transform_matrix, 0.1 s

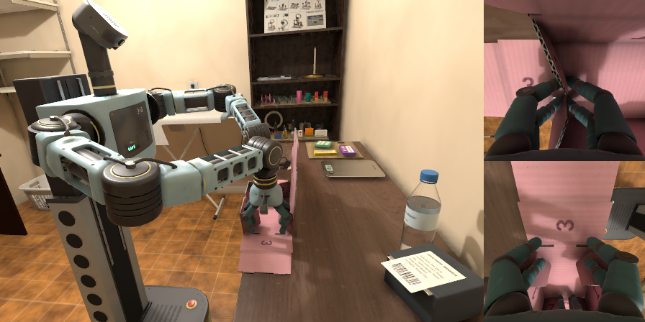R 512 -108 839, -1 12 -99, -100 -2 0, 64, tips 19 -40 131, 19 40 131, -19 40 131, -19 -39 131. L 502 86 819, 12 0 -99, 0 -100 0, 0, tips 20 8 130, 19 -6 130, -19 -9 130, -19 5 129. Base. Camera 566 -740 1270, -16 92 -36, 99 15 -7
right matrix: 0.015 -1.000 -0.006 0.512 -0.993 -0.016 0.119 -0.108 -0.119 0.004 -0.993 0.839; gripper: 0.064; thumb: 0.019 -0.040 0.131; index: 0.019 0.040 0.131; middle: -0.019 0.040 0.131; ring: -0.019 -0.039 0.131
left matrix: 0.993 0.002 0.118 0.502 0.002 -1.000 0.002 0.086 0.118 -0.002 -0.993 0.819; gripper: 0.000; thumb: 0.020 0.008 0.130; index: 0.019 -0.006 0.130; middle: -0.019 -0.009 0.130; ring: -0.019 0.005 0.129
base: 0.000 0.000 0.000

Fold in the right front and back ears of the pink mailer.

right matrix: 0.015 -1.000 -0.008 0.513 -0.998 -0.015 0.057 -0.086 -0.058 0.007 -0.998 0.837; gripper: 0.070; thumb: 0.019 -0.043 0.131; index: 0.019 0.044 0.131; middle: -0.019 0.046 0.131; ring: -0.019 -0.045 0.131
left matrix: 0.993 0.008 0.120 0.500 0.009 -1.000 -0.007 0.085 0.120 0.008 -0.993 0.806; thumb: 0.019 -0.002 0.125; index: 0.019 0.009 0.123; middle: -0.019 0.009 0.123; ring: -0.019 -0.009 0.123
base: 0.000 0.000 0.001
